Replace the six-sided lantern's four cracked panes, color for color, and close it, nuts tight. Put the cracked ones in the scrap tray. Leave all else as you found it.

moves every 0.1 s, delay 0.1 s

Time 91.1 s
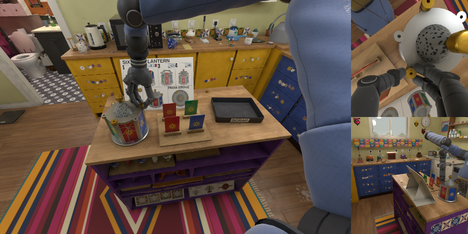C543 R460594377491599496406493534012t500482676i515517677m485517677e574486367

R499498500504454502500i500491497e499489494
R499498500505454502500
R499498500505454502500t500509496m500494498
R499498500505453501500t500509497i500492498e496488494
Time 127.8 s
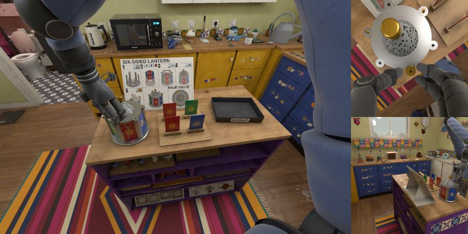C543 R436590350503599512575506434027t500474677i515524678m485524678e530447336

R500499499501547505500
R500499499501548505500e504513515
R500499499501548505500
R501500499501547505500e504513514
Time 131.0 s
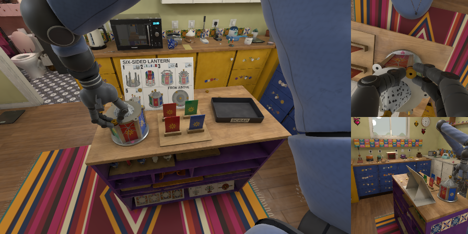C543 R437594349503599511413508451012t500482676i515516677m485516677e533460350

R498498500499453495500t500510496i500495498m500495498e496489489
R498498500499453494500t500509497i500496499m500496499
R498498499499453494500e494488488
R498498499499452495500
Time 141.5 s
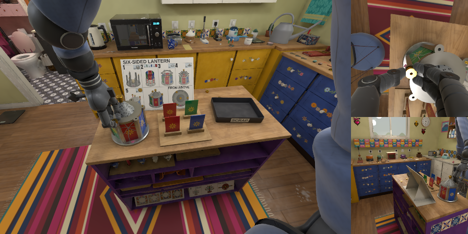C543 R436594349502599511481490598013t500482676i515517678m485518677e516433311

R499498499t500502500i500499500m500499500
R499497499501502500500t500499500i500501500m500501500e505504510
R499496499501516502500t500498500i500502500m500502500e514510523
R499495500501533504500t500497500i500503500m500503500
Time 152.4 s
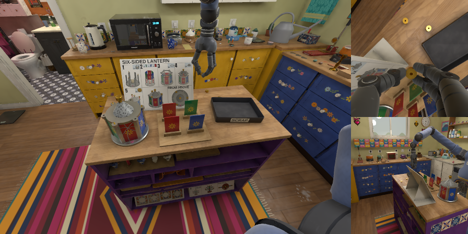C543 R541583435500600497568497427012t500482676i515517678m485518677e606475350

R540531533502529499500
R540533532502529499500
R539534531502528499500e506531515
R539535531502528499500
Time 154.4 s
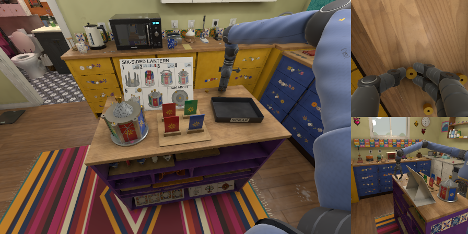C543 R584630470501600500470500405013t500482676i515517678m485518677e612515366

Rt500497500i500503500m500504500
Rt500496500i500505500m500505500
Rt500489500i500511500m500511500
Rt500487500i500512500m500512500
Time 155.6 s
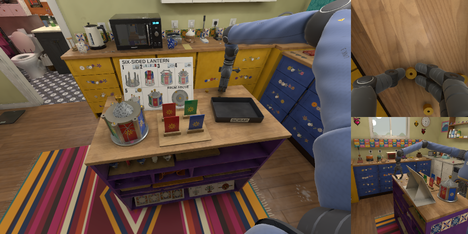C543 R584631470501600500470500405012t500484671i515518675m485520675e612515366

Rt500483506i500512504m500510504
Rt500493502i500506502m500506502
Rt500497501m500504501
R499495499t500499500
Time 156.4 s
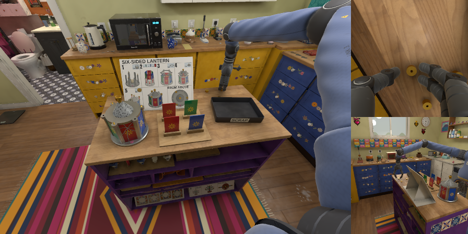C543 R583624470501600500470500405039t500468677i515530679m485530678e612511365

R471470479500502500500t500501500
R460468472500503500500
R455466469500503500500e497480494
R453466467499503500500
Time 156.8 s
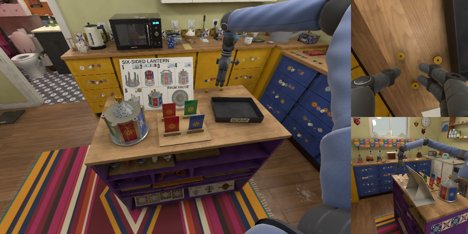C543 R570611461501600501467501406037t500470677i515529679m485529678e615502360

R453467467499504500500e488473494
R453468468499504500500e485471494
R452466467499503500500e485477496
R453466467499503501500e482472493
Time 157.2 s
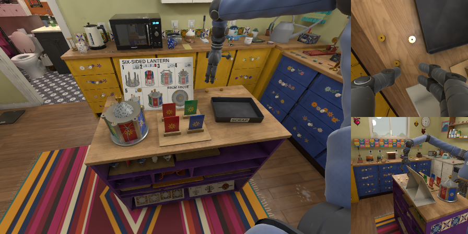C543 R550597447502600501462502408037t500470677i515529679m485529678e611489357

R453467467498504501500e479471493
R451469466499504501500e479476495
R450474466499503500500e476474494
R448479464499504500500e475477496
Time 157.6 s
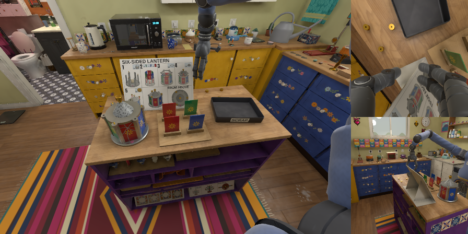C543 R529583432501600501456502410037t500470677i515529679m485529678e602475352

R446484463499504501500e477487500
R446490463499504501500e478494504
R447492463499504501500e477496506
R446492462499504501500e470488501
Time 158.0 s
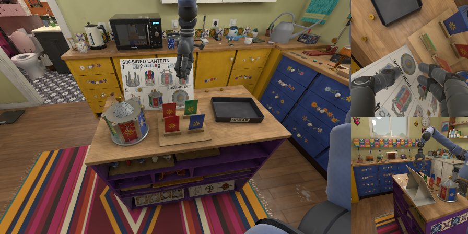C543 R506577416502600501451502413037t500470677i515529679m485529678e592470352

R445492462499504501500e465483497
R445492462499504501500e466488500
R446492462499504501500e468494503
R447493464500504501500
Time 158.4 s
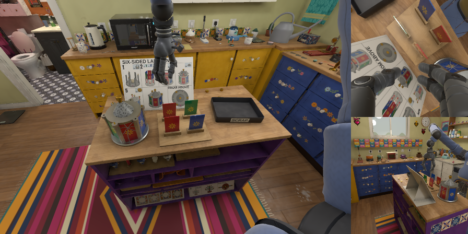C543 R483574400502600500445501416037t500470677i515529679m485529678e577463351

R447493464500504501500
R445492462499504501500e462498503
R446492462499503500500e460497501
R450492465499503500500e462499501
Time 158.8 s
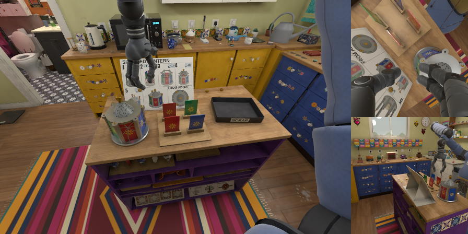C543 R459571384501600500440501420037t500470677i515529679m485529678e559460352

R454494468500503501500e465500500
R466497476500503501500e474502500
R478499484
R489499492
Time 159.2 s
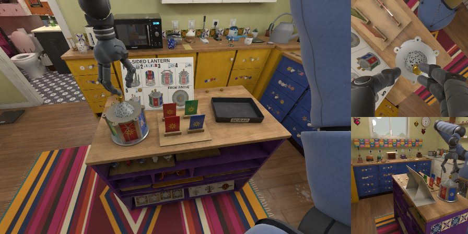C543 R442569372502600501437502423037t500470677i515529679m485529678e547460351

R496499497
hold
hold
R499493498
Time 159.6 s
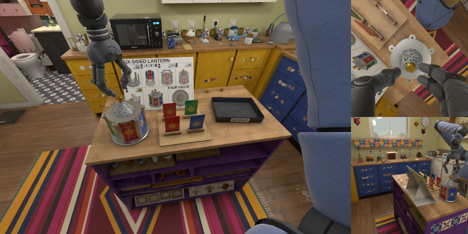C543 R440569371501600500437501423037t500470677i515529679m485529678e546460351

R499488498
R499484499e499486488
R499485499e497480482
R499494498e498490491
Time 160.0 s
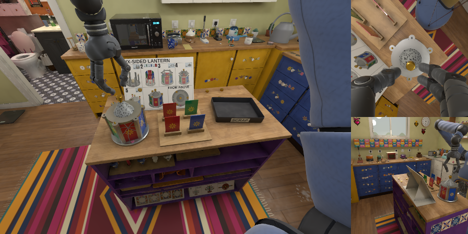C543 R440564371501600500437501423037t500470677i515529679m485529678e546454346

R499507498e500504503
R499515500499501500500e500510509
R499515500
R499508498
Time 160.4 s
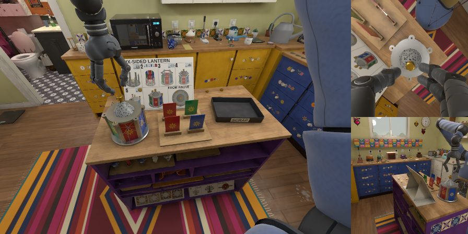C543 R440568371501600499436500423037t500470677i515529679m485529678e546456348

R499501497
hold
hold
R499505499i500499500m500499500
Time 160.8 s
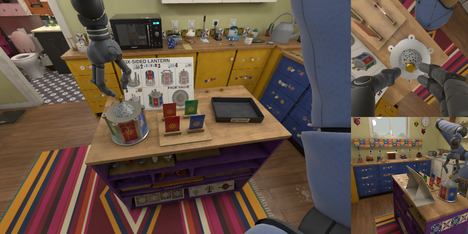C543 R440569371501600499436500423037t500470677i515529679m485529678e546456348

R499510499t500504499i500496499m500497499
R499515499t500502500i500498500m500498500
R499516499501500501500t500504499i500496499m500497499
R499515498t500500501i500501500m500499500
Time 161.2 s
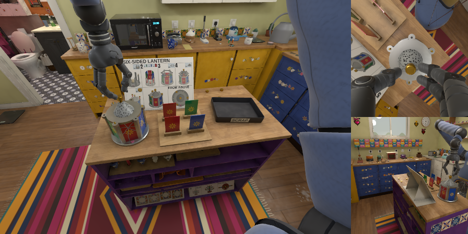C543 R440575371501600499436500423032t500472676i515526678m485527678e546460351

R499511498i500501500
R499505498t500499500i500501500
hold
R499499499
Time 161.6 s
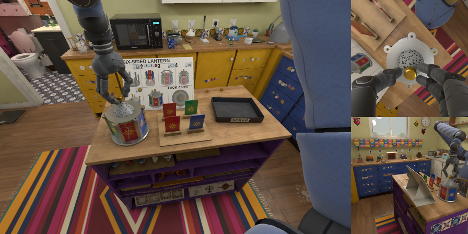C543 R440579370500600500436500423032t500472676i515526678m485526678e546462353

hold
Rt500504500i500496500m500496500
hold
Rt500504500i500495500m500496500
Rt500504500i500495500m500496500
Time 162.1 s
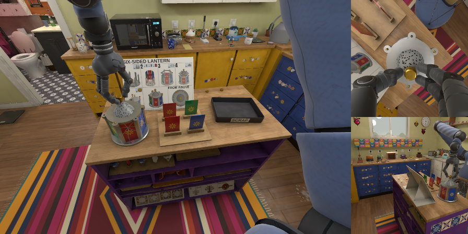C543 R440579371500600500436500423024t500476676i515523678m485523678e546462353

Rt500504500i500495500m500496500
Rt500499500i500500501m500500501
Rt500509497i500494498m500494498
Rt500518492i500486494m500487494
R499498498t500522490i500483493m500484493
R499493498t500518492i500485494m500486494e498496497
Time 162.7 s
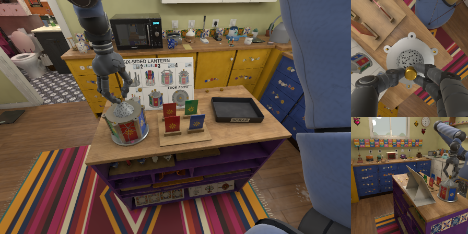C543 R440579370500600500436500423016t500480675i515518677m485519677e546462353

R499488499t500519492i500485494m500485494
R499483499
R503481501
R516481509500501499500
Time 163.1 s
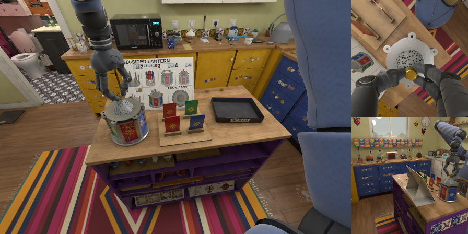C543 R440574371500600500436500423015t500481675i515518677m485519677e547459350

R530482519500503499500e525493495
R541482527500505500500e535494495
R548482531500506500500e538496496
R550482532500506500500e537497495
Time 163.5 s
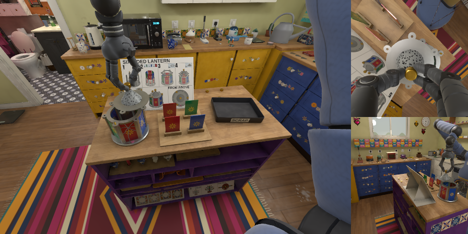C543 R455567381500600500432500427015t500481675i515518677m485519677e562456347

R549483532500506499500e534497494
R549483532500506499500e530498493
R549482532501506499500e528498492
R549482532501506499500e526498492
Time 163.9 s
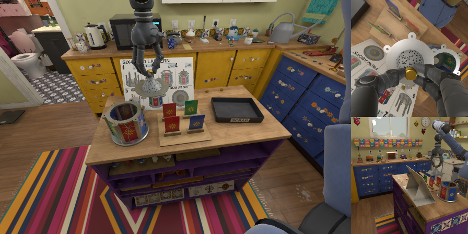C543 R478559396499600499425499433015t500481675i515518677m485519677e578454344

R549482532500505499500e522498493
R549482532500505499500e519498493
R549482533501506499500e516499494
R549482532501506499500e513499495
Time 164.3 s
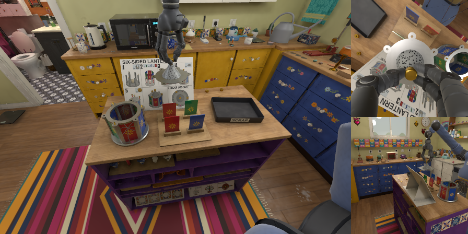C543 R500552411499600499420499440015t500481675i515518677m485519677e588453340

R549483532501506499500e506493491
R550486533501506499500e500490489
R550488533501506498500e500495495
R551492533501506498500e502503503
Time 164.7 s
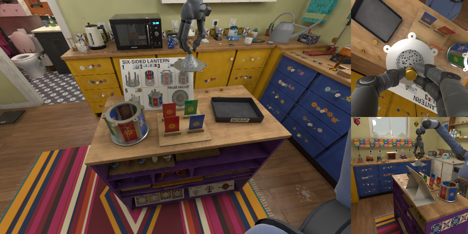C543 R523546426499600499415499448015t500481675i515518677m485519677e591450336

R551497534501506499500e503508507
R550507533501506499500e505514512
R546518530501506499500
R538533526501505499500
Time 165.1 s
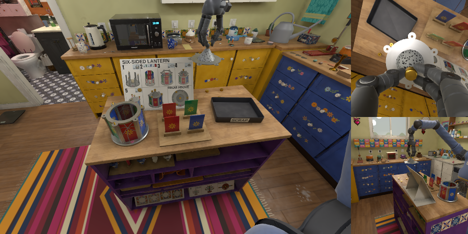C543 R546548441499600499410499456015t500481675i515518677m485519677e594456340

R531545521501503499500
R525552517501503499500
R522554514501503499500
R521556514501502499500
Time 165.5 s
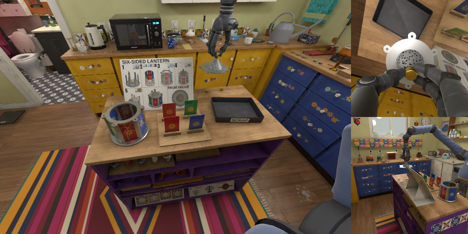C543 R560569451500600499408499461015t500481675i515518677m485519677e602469348

R520555514501502500500e521547523
R520555513501503500500e523551522
R520554512501503500500
R511544507
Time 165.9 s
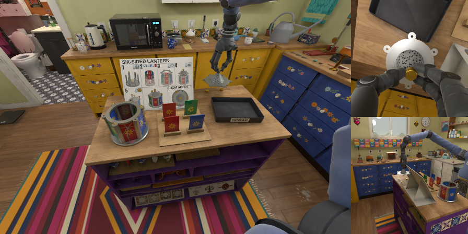C543 R570594457500600499406499465015t500481675i515518677m485519677e610487356

R503534502e510533512
R499522499e508526509
R499514499e504517506
R498509499e500511505
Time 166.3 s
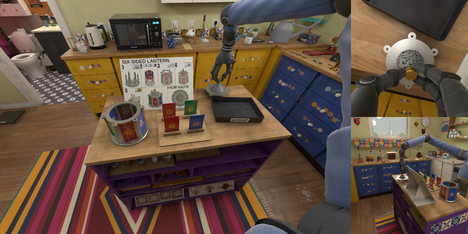C543 R572608459500600500406500465015t500481675i515518677m485519677e614496358

R499508498
R499504499
R499500499
hold
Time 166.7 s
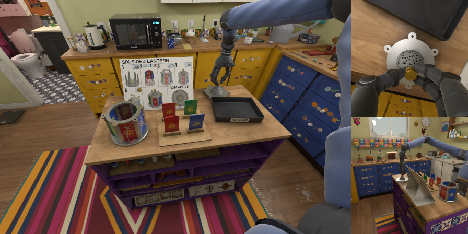C543 R572611459500600500406500465015t500481675i515518677m485519677e614498359

hold
Rt500513496i500490497m500491498
Rt500487505i500516504m500514503
Rt500442503i500561502m500556503
Rt500413489i500587490m500581493
R499499499t500424479i500579478m500570485
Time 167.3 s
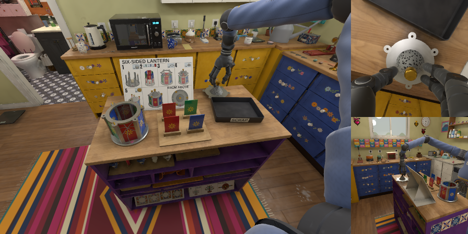C543 R572612459500600500406500465121t500427680i515572681m485569682e614498359

Rt500461483m500540485
Rt500481488i500520488m500525487
Rt500491494m500516490
hold
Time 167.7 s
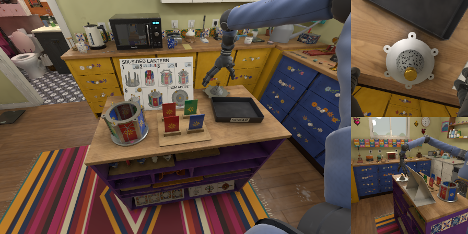C543 R572612459500600500406500465152t500384659i515618661m485615663e614498359

R500497499t500510508i500497502m500500499
R500490499t500516512i500487508m500488507
R499481498t500515511m500488508
R494470495t500506504i500490506m500489507
